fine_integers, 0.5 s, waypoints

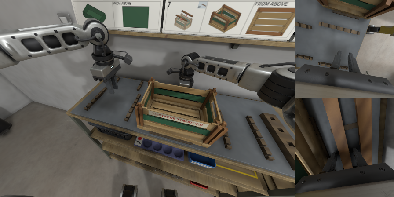R 562 -147 30, 0 0 -100, 98 -20 0, 50. L 446 183 153, 0 0 -100, -98 21 0, 22. Base. Camera 121 7 425, 71 6 -70, 8 -100 0
56237,-14656,3014,-24365,-19806,48,5017,44617,18338,15337,-19723,24425,39,2193,0,0,0

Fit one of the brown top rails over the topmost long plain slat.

56277,-14646,3133,-24380,-19822,-5,1734,44618,18337,15336,-19723,24425,39,2193,-1,-4,-4
